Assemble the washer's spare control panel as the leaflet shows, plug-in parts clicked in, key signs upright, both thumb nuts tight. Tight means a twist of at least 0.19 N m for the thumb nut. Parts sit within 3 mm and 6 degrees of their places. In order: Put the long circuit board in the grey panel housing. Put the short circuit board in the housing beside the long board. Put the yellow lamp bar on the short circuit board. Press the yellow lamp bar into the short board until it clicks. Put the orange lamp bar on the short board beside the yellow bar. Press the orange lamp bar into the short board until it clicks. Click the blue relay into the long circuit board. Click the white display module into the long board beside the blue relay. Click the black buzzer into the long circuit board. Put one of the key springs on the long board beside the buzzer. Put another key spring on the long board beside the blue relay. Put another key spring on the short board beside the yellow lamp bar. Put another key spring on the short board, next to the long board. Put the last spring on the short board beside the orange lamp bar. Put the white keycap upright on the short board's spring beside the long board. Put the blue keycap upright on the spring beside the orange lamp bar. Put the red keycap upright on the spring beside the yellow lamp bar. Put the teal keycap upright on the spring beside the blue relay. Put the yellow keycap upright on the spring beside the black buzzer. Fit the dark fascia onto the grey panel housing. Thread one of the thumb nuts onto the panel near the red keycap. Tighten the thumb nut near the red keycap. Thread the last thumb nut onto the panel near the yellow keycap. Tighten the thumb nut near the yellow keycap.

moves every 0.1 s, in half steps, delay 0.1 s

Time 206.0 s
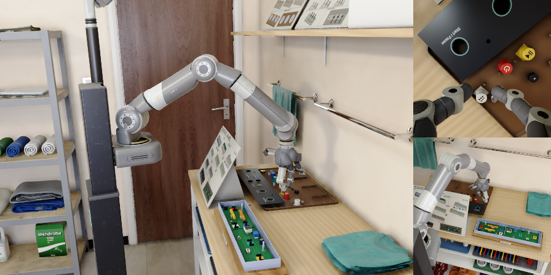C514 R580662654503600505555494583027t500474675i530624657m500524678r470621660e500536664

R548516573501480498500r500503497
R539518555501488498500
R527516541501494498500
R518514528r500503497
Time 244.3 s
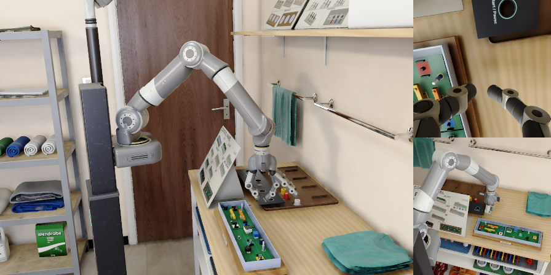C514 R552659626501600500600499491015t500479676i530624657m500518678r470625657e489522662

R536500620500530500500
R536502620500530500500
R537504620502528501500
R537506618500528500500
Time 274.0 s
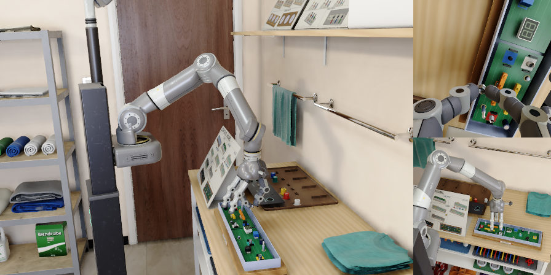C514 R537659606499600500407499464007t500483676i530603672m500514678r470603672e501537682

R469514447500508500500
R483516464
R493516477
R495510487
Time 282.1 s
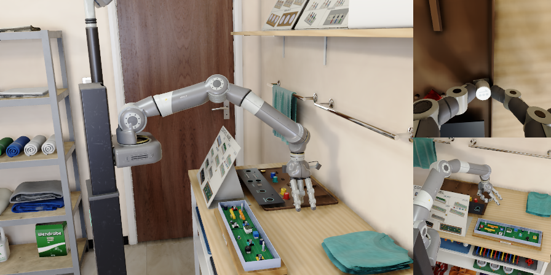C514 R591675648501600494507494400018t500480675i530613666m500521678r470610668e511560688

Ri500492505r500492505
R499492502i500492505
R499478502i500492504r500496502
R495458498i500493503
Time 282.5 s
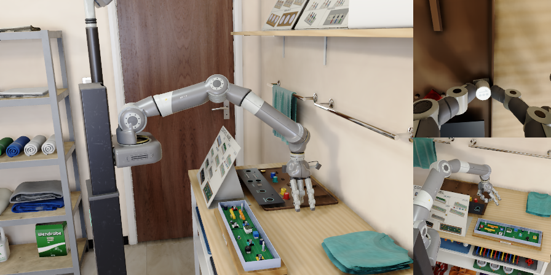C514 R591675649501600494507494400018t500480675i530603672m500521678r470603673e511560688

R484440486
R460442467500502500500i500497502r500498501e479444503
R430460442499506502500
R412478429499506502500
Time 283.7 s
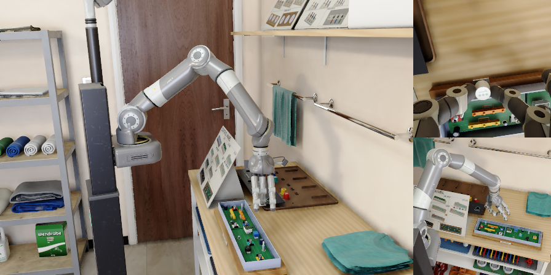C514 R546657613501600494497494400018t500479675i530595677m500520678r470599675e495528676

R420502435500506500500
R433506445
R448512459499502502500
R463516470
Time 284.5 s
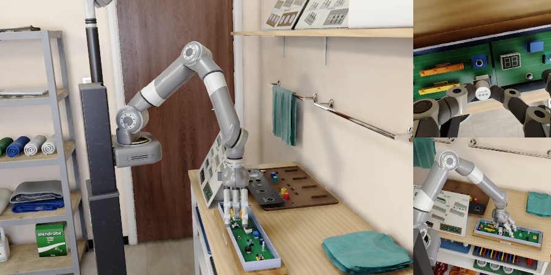C514 R522661593500600494492494401018t500479675i530595677m500520678r470599675e490524661

hold
hold
R500500500
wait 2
R499502497504500500500
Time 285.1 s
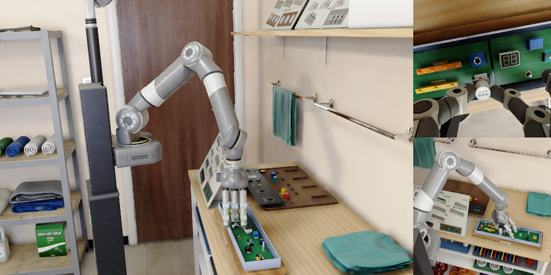C514 R521662592500600493492493401018t500479675i530595677m500520678r470599675e490524661

R499508497511498501500
R500514496514496502500
R500518496516496503500
R501518498511498501500
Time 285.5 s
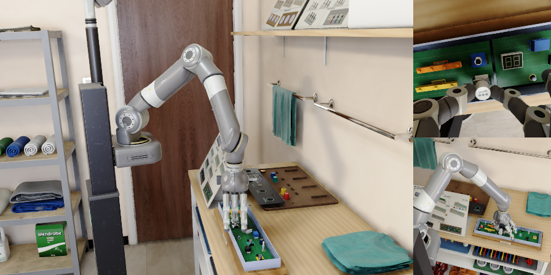C514 R521664592499600502494502400018t500479675i530595677m500520678r470599675e491526656

R501512498
R500506500
R501502498496500498500
R500502500490500498500
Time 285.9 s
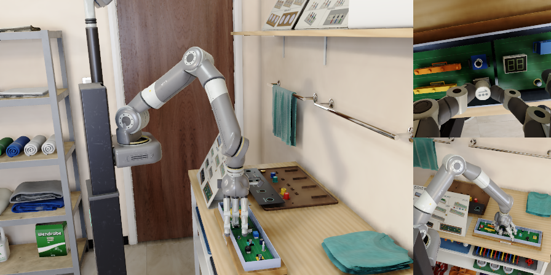C514 R521667592499600504495504400018t500479675i530595677m500520678r470599675e492529652

R498502504486500498500
R499504506486500498500
R500504504489500499500
R499502502
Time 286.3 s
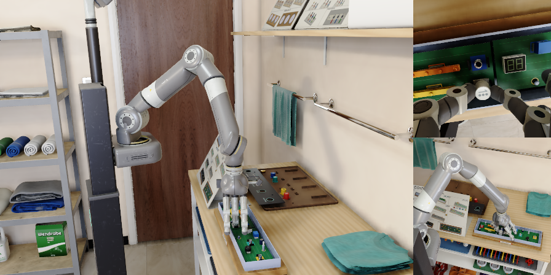C514 R521667592500600495495495400018t500479675i530595677m500520678r470599675e492527657

hold
hold
hold
Rt500507497m500487495r500499500
Rt500502499m500495498
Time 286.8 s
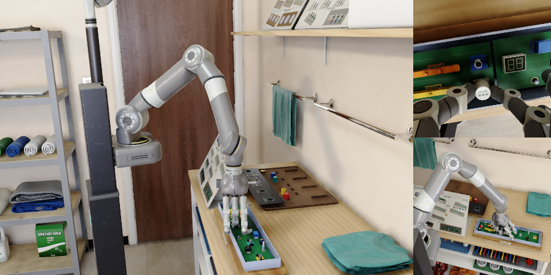C514 R521668592500600494495494400018t500479675i530595677m500520678r470599675e492527658

Rt500499500m500501500r500501500
Rt500498500m500502500r500501500
Rt500498500m500502500
Rt500498500
R500498500m500501500
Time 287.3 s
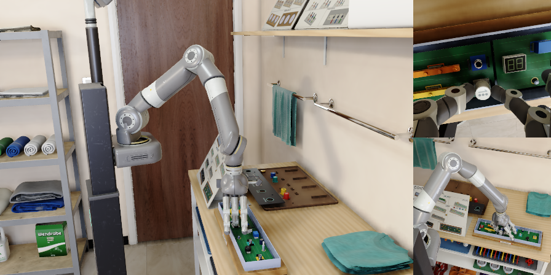C514 R521668592500600494495494400023t500477675i530595677m500523678r470599675e492527658

R500484500t500498500i500508496r500507496
R503468503i500517491r500514491
R516452518500498500500i500521487r500515490
R531448538500492500500t500499500i500518487r500515490
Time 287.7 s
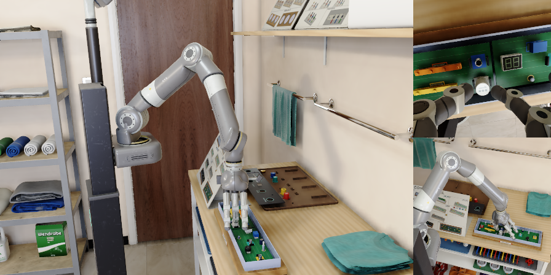C514 R522663593500600494495494400025t500475675i530608670m500523678r470608670e491525660

R554466564499486502500r500513490
R574490584499482502500i500508493
R585500594500480500500i500508493r500505495
R583500597502480501500
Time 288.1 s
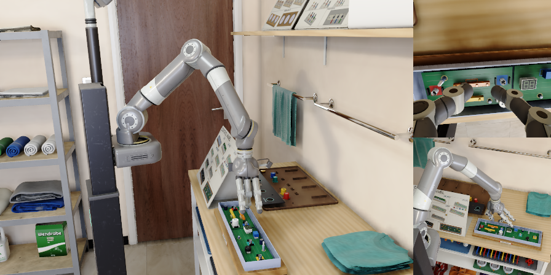C514 R535657608501600493506493400026t500474676i530616664m500524678r470623659e490522670

R578500599500480500500i500507494
R572502603500480500500i500506494r500501499e513516559
R566504607500478500500i500505496
R560504611500478500500i500505496
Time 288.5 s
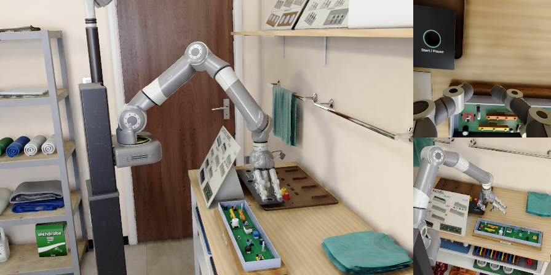C514 R552657631501600494522493403026t500474676i530620661m500524678r470624657e492525683

R552506614500480500500
R546506616501480498500
R540506619501478498500i500501499
R533506621500478500500
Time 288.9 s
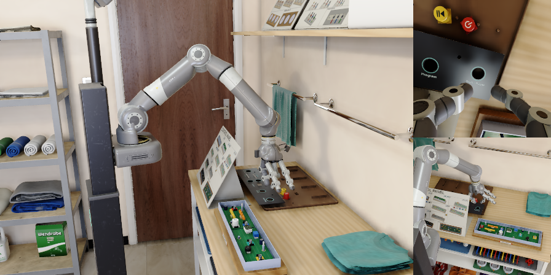C514 R564658657503600494537493407026t500474676i530625657m500524678r470624657e493528695

R528508623502480501500
R525508623502480501500
R521508622500480500500
R519508623501480498500
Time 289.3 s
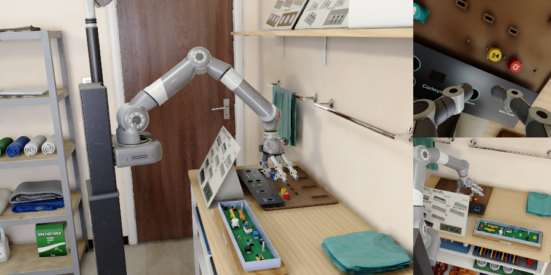C514 R570660684503600494552494415026t500474676i530625657m500524678r470624657e492531706

R517508626501480498500
R517510622500480500500
R517510618500482500500
R518510609500482500500
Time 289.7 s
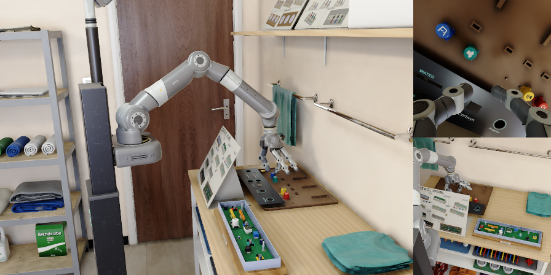C514 R574662712504600495564493424026t500474676i530625657m500524678r470624657e490536718

R518512592503486499500
R514518570503492499500
R513518548
R512516532
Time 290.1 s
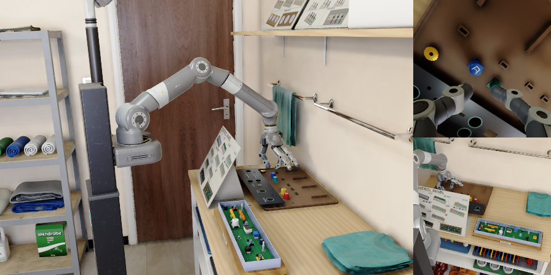C514 R577665730504600495571494430026t500474676i530625657m500524678r470624657e490543725

R507510519
R504506511
hold
R501502503
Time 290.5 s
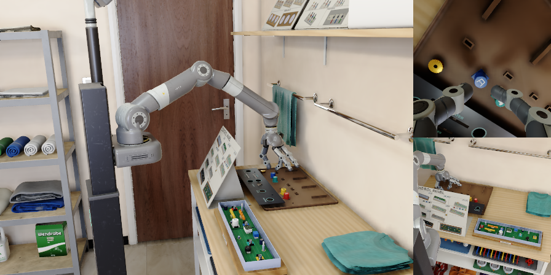C514 R579667734504600496571494430026t500474676i530625657m500524678r470624657e492547727

hold
hold
hold
R501514498t500497500m500503500
R501528498500502500500
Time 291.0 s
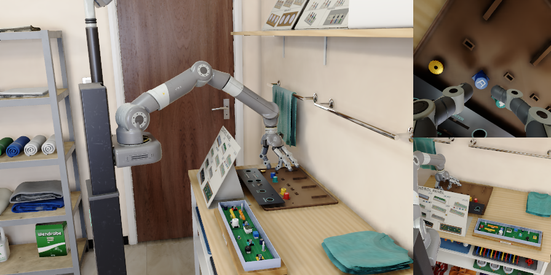C514 R579668735505600496571494430026t500474676i530625657m500524678r470624657e492548727

R500532500t500498500m500502500
R500528500
R500520500
R500512500
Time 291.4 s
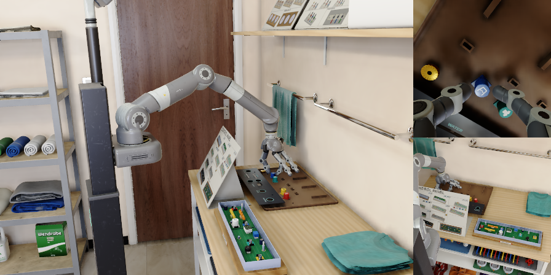C514 R579674735504600496570494429031t500472676i530625657m500526678r470624657e493551727

hold
hold
hold
Rt500504500m500495500
hold
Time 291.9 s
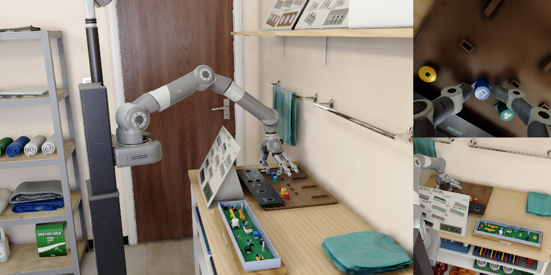C514 R579675735504600496570494429031t500472676i530625657m500526678r470624657e494552727

Rt500504500m500495500
Rt500504500m500495500
Rt500504500m500495500
Rt500501500m500499500
Rt500504498i500497502m500493497r500498502
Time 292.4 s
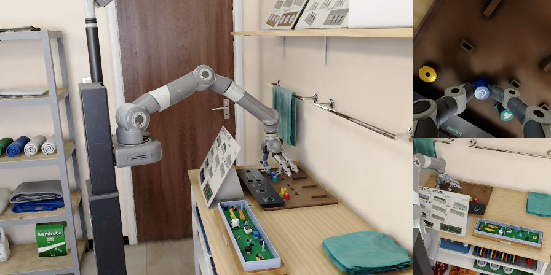C514 R579675735505600496570494429020t500477676i530625657m500520679r470624657e494552727

Rt500508497i500493506m500486494r500496504
Rt500511496i500493506m500483493r500492506
Ri500492506r500492506
Ri500492506m500484494r500492506
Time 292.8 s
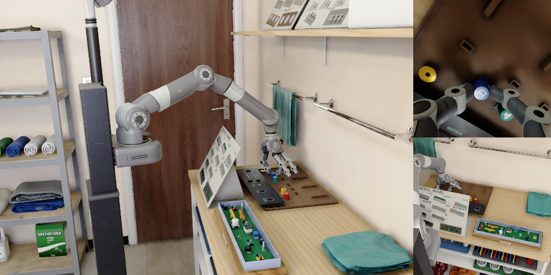C514 R579675735504600496570494429018t500477675i530618662m500519677r470618662e494552727

Ri500492506r500492505
Ri500492505r500492505
Ri500492505r500492505
Ri500492505r500493504
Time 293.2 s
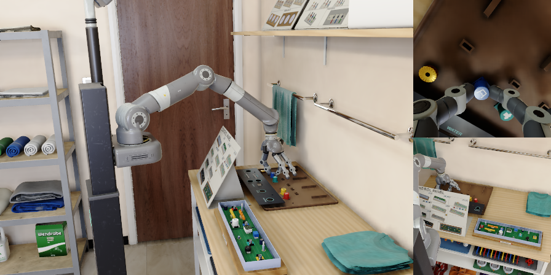C514 R579675735504600496570494429018t500477675i530608670m500519677r470609668e494552727

R501492498i500492505r500493504
R501476498i500494503r500493504
R499458488500506500500
R494440471500518500500r500495503
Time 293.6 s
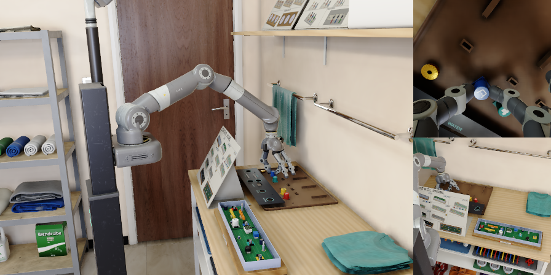C514 R579672734505600496570494429018t500477675i530599675m500519677r470600673e493551727

R489446442500534500500i500497501r500495503
R486470415500550500500
R484488396499560502500e498484486
R484492391499562502500e502490486
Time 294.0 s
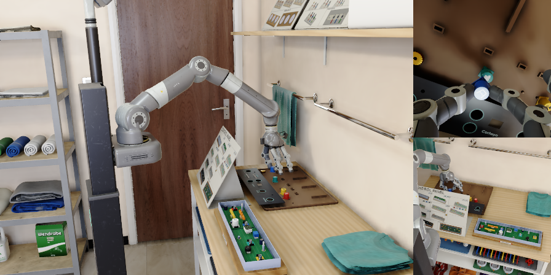C514 R576663719503600495545494411018t500477675i530596676m500519677r470595676e490542724

R484492391500562500500
R482492391500562500500
R482494391499562502500
R482494391499562502500
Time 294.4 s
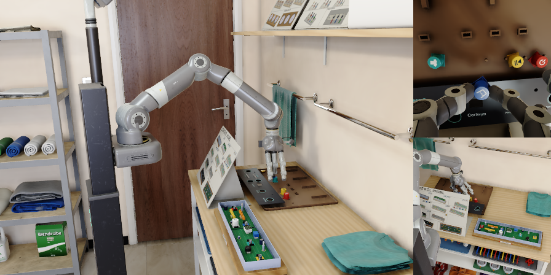C514 R572661695500600494497494400018t500477675i530596676m500519677r470595677e491539720

R482492391500562500500
R481492392500560500500
R477492395500560500500
R476494394498562499500
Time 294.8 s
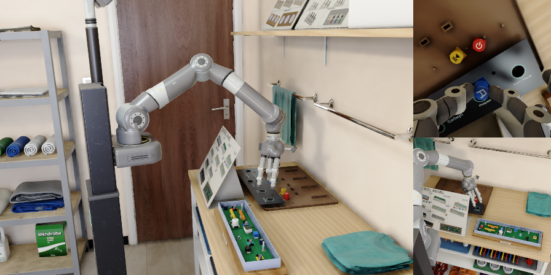C514 R568659671497600495451495413018t500477675i530596676m500519677r470595677e494539713

R471494395497562501500
R468494396499560502500
R467496399500560500500
R462496399498562499500
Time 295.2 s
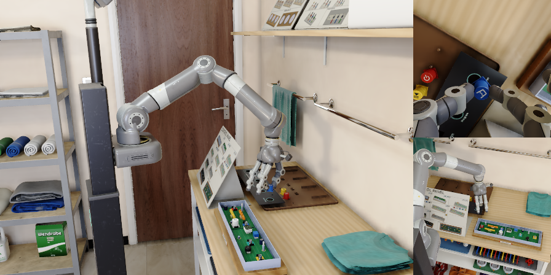C514 R562658647495600497416494446018t500477675i530596676m500519677r470595677e498541706

R457496401498562499500
R454496404500560500500
R446498407500562500500
R438500408498562499500
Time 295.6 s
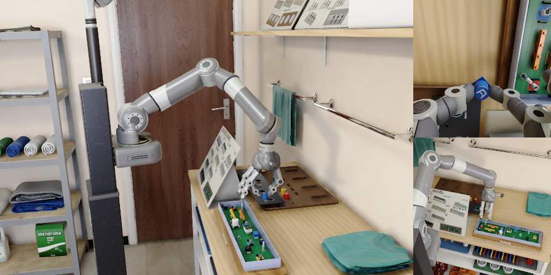C514 R552657625494600499401494491018t500477675i530596676m500519677r470595677e502543698

R437500412498560499500
R438500415500558500500
R445504422500548500500
R455510431499536502500e515524458
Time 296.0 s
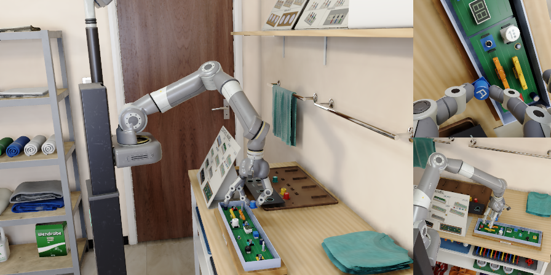C514 R538657606495600501407495537018t500477675i530596676m500519677r470595677e505546688

R468514446499522502500e514526465
R481516460498510499500
R489514475
R495508487
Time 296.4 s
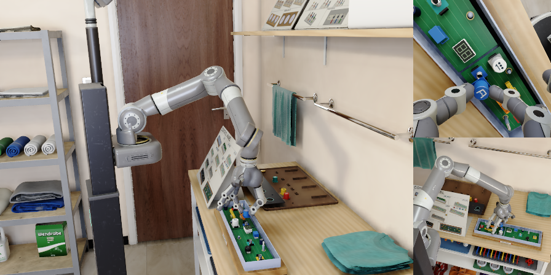C514 R532660595495600502414495550018t500477675i530596676m500519677r470595677e508550680

R499504493
R500504496
hold
hold
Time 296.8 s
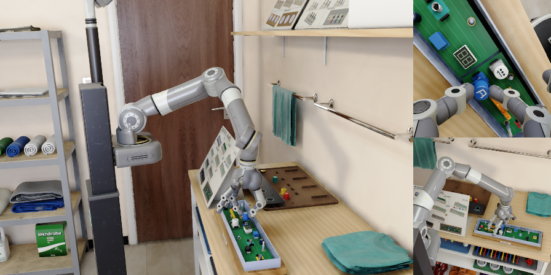C514 R531662593495600502414495550018t500477675i530596676m500519677r470595677e508551678

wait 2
R499502497506502501500
R499506497511502501500
R500514496515502500500
R502520496515500500500
